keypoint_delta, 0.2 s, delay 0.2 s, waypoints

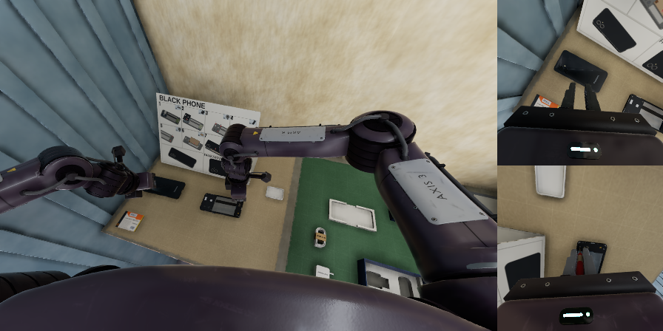R -30 605 295, 0 100 -1, 0 -1 -100, 10. L -347 539 307, -8 89 45, 99 0 17, 17. Base. Head 5 54. Camera 1510, 0 81 59, 100 0 0

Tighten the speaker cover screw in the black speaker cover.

R500505499516499483485500518 L500500500 B500500500 E501500
